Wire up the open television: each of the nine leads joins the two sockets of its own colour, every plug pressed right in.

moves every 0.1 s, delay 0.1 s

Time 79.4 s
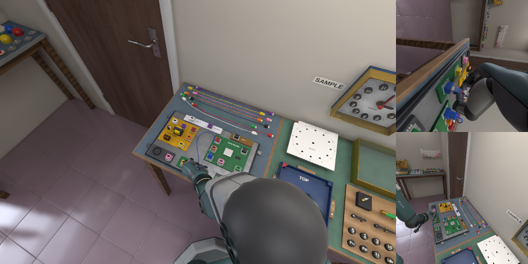C558 R499677322532565569410499543003t518533607i519558609m507544565e517554255 E577558

R501501495505499501500t502508497i501493496
R499502496505499501500
R498502497505499502500m500500499
R499502497505500502500
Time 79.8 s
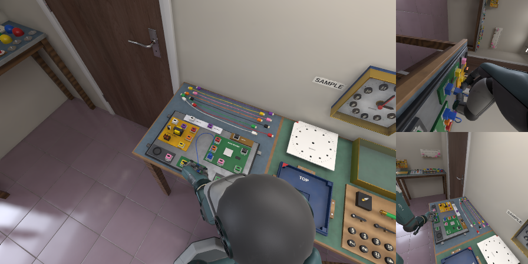C558 R499677321530560574409494541003t518533607i518558609m507545563e516557257 E577558

R501502497504500501500
hold
R500501499501500500500
hold
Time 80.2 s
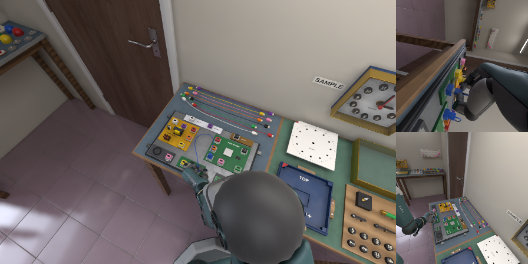C558 R499677320529557577409491541003t518533607i518558609m507545563e515559258 E577558

hold
R500501500497501501500t503511495i502490495
R501501500495502502500t503518489i503483489m500500502
R501501500502500499500t504526482i505477482m500500501
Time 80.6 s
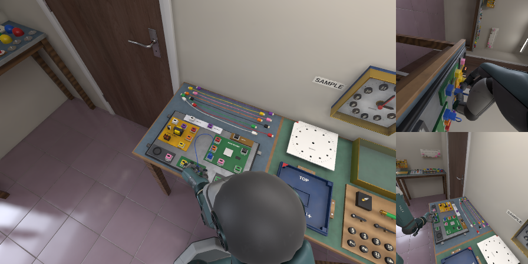C558 R499677320529559576410490542003t518534607i519558609m507545563e515559258 E577558

R500502499509497496500i505476481
R500503499505498498500m500500499
R500503500498501501500t504526482i505476482
R500504501496501501500
